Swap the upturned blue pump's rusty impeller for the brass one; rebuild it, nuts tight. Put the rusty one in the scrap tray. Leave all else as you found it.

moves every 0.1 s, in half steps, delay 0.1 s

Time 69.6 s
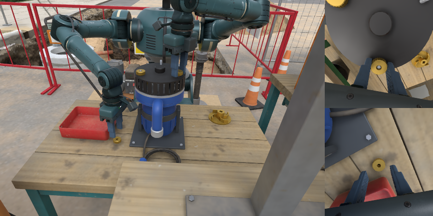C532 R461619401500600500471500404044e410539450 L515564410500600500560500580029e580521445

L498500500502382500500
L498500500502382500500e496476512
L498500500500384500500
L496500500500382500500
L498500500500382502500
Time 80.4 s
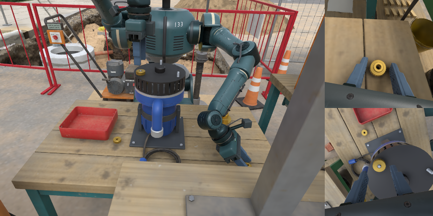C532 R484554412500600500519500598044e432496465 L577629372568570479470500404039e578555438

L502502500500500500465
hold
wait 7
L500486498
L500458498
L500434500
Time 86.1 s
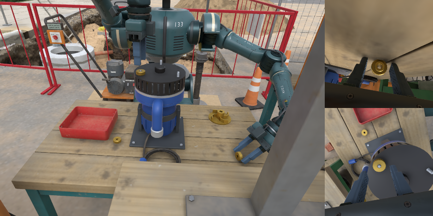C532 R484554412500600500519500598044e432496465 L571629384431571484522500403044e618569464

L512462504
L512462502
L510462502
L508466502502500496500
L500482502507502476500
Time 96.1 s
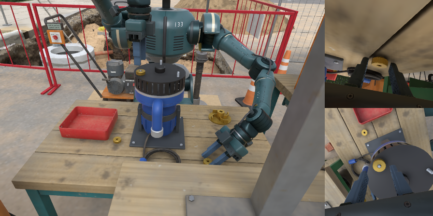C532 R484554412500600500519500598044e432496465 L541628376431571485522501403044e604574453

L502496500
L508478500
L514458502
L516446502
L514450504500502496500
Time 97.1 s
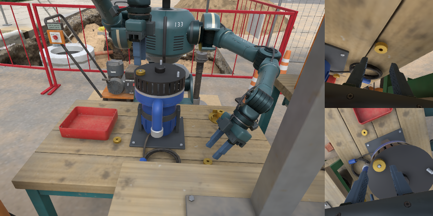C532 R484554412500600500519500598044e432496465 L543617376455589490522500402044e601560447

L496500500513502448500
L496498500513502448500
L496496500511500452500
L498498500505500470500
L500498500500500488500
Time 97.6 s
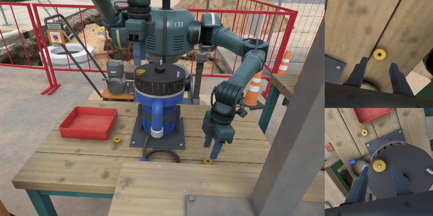C532 R484554412500600500519500598044e432496465 L542617376498600500522501402044e583552439

hold
hold
R500512500
R500526500
R500538502
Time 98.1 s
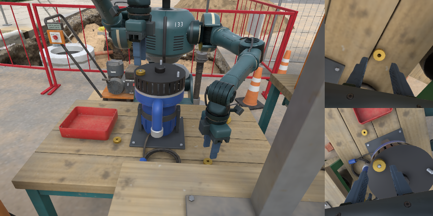C532 R484556412500600500519500598044e432497465 L542617376500600500522500402044e582552439

R502542502
R500534502
R500522500500500498460
R500512500500500498460
R500506500500500500460
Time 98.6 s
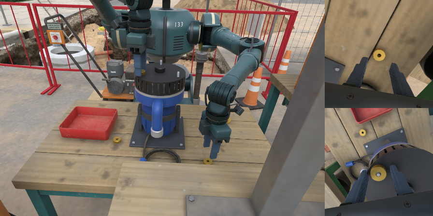C532 R484564412500600500519500598039e431499463 L542617376500600500522500402044e582552439

R500502500500500500466
hold
hold
R500500502500492500500
R500500502500450500500
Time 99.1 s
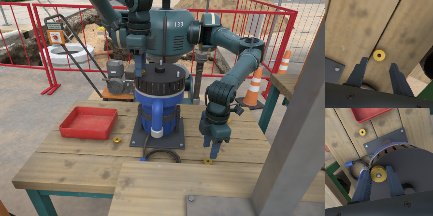C532 R484564412500600500519500598028e431499463 L542617376500600500522500402044e582552439

R500500502500406500500
R502500502500386500500
R502500502500382500500 L500500500
R502502502502380500500
R502502502502380500500e488524484
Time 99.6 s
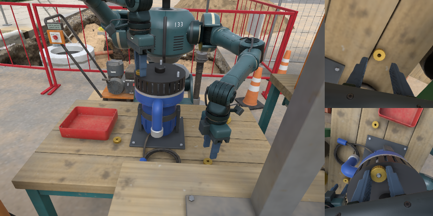C532 R484564412500600500445500583028e426504460 L542617376500600500522500402044e582552439

R502502502502380500500
R502502502502380500500
R502502502502380500500
R502502502500382500500 L500500500
R504502502500380500500e494522490
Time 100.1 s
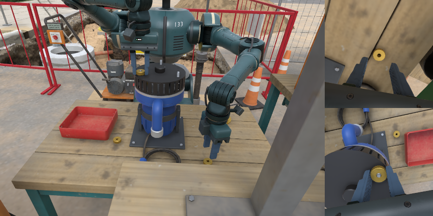C532 R484564412500600500403500477028e422513455 L542617376500600500522500402044e582552439

R504502502500380500500
R504502502502382500500
R504502502502380500500
R504502502500380500500e496520490
R504502502502380498500
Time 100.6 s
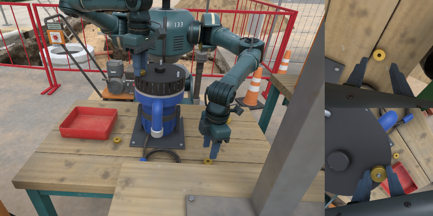C532 R484564412500600500476500403028e421518452 L542617376500600500522500402044e582552439

R504502502502382500500
R504502502502382500500
R506502502502380500500e502516492
R506502504502380500500
R506502504502380500500
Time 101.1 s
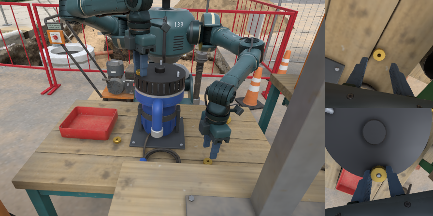C532 R483564412500600499568500427028e421522450 L542617376500600500522500402044e582552439

R504502504502380500500
R506502504502380500500
R506502504504378500500e504514494
R506502504502378500500
R506502504502388500500
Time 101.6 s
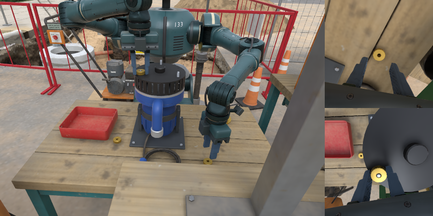C532 R483564412500600500596500527028e421527448 L542617376500600500522500402044e582552439

R504502504502428500500
hold
R504502504500494500500
hold
hold
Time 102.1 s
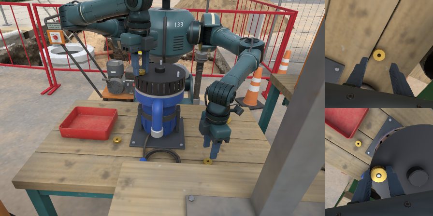C532 R483564412500600500569500572028e421529448 L542617376500600500522500402044e582552439

R502502502500548500510
R502502500500596500500
R500502500500618500500e498482506
R498500498500620500500
R498498500498618500500
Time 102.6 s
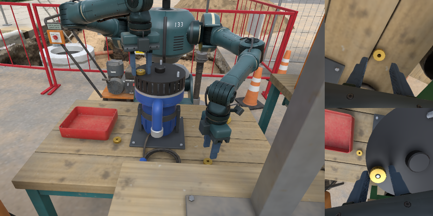C532 R484564412500600500597500523038e421527448 L543617376500600500522500402044e582552439

R502500500500618500500
R500500500500616500500e502480508
R500500500498618500500
R500500500498618500500
R500500500500618500500
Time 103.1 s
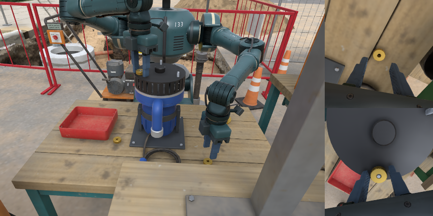C532 R484564412500600500557500418038e421522451 L542617376500600500522500402044e582552439

R500500500500618500500e502478510
R500500500498618500500
R500498500498618500500
R500500500500616500500
R500500500500618500500e506476512
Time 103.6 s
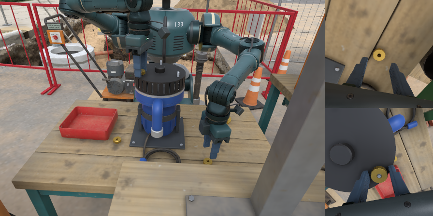C532 R484564412500600500453500412038e422516453 L542617376500600500522500402044e582552439

R500500500500620500500
R500498500498618500500
R500500500498618500500
R502500500500618500500e510472514
R500500500500616500500
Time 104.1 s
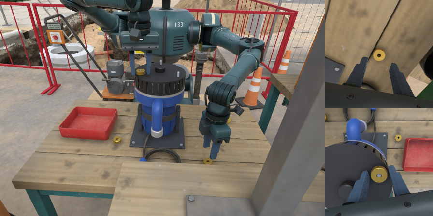C532 R484564412500600500400500492038e423511456 L542617376500600500522500402044e582552439

R500498500498618500500
R500500500498618500500
R500500500500618500500e517472519
R500500500500618500500
R500498500500616500500
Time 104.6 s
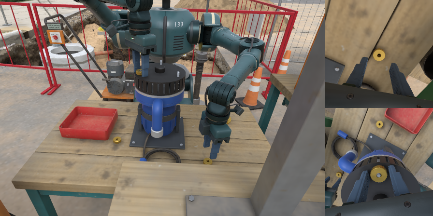C532 R484564412500600500457500590038e428502461 L542617376500600500522500402044e582552439

R500498500500600500462
R500500500500520500500
R500500500500430500500
R500502502502388500500
R500502500500378500500e482526483
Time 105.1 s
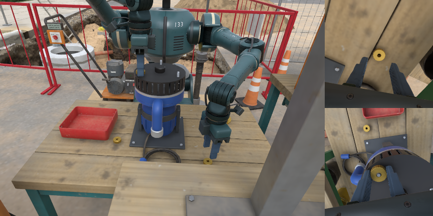C532 R484564412500600500473500596029e427503460 L542617376500600500522500402044e582552439

R500502500502378500500
R500502500502378500500
R500502500502380500500
R500502500500380500500
R500502498500378500500e492522488
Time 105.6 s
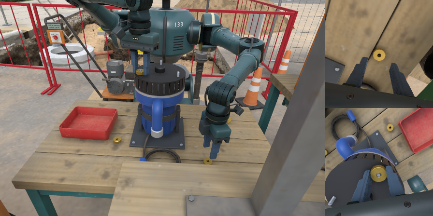C532 R484564412500600500404500529028e424509457 L542617376500600500522500402044e582552439

R502502498500378500500
R502502498500380500500
R502502498500380500500
R502502498500378500500
R502502500502378500500e498520490
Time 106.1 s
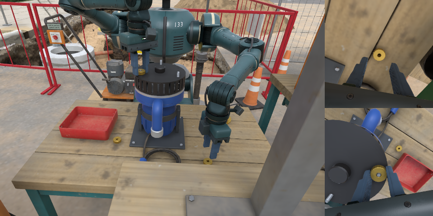C532 R483564412500600500441500419028e421517453 L542617376500600500522500402044e582552439

R502502500502380500500
R504502500502380500500
R504502500502378500500
R504502500502380500500
R504504502502380500500e500516492
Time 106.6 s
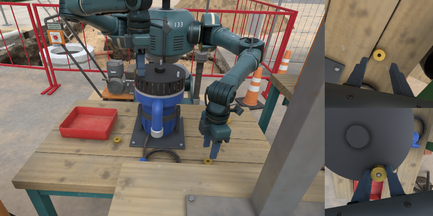C532 R483563411500600499548499412028e421523450 L542617376500600500522500402044e582552439

R502504502502380500500
R502504502502378500500
R502504502504386500500
R502504502502428500500
hold
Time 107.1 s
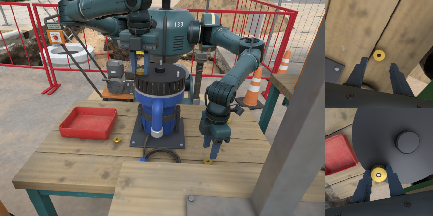C532 R483563411501600500600499498028e421527449 L542617376500600500522500402044e582552439

hold
hold
R500500500500500500500
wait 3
R500502502502550500510
R500502502502600500500
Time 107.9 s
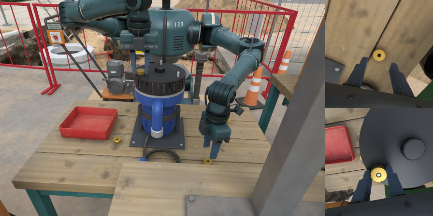C532 R483564411500600500599500490032e421527449 L542617376500600500522500402044e582552439

R502502500500620500500
R502500500500620500500e502480508
R500500500500622500500
R500500500500620500500
R500500500500620500500
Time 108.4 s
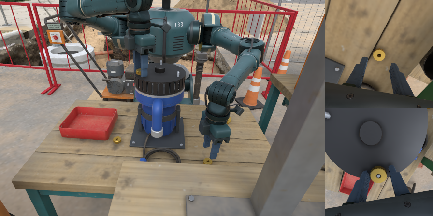C532 R484564412500600500534500406038e421522450 L542617376500600500522500402044e582552439

R500500500500620500500e502476510
R500500500498622502500
R500500502498620502500
R500500502500620500500
R500498500500620498500
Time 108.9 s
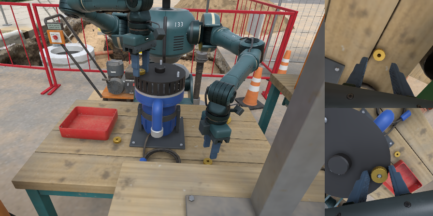C532 R484564412500600500430500429038e422517453 L542617376500600500522500402044e582552439

R500500500500620500500e506474512
R500500500500622500500
R500500500498620500500
R500500500498620500500
R500498500500620500500e514472516
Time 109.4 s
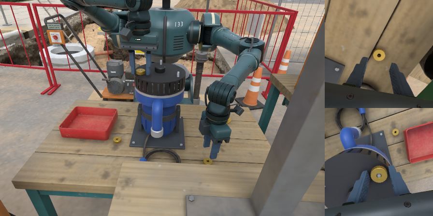C532 R484564412500600500405501532038e423510456 L542617376500600500522500402044e582552439

R500500500500620500500
R500500500500622500500
R500500500500622500500
R500498500500620500500
R500498500500604500461
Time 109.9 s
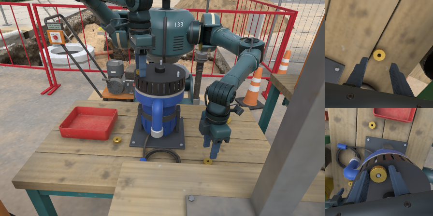C532 R484564412500600500487500599038e427503460 L542617376500600500522500402044e582552439

R500500500500522500500e506490506
R500502500500432500500
R500500502500388500500
R500502500502382500500
R500502500502380500500
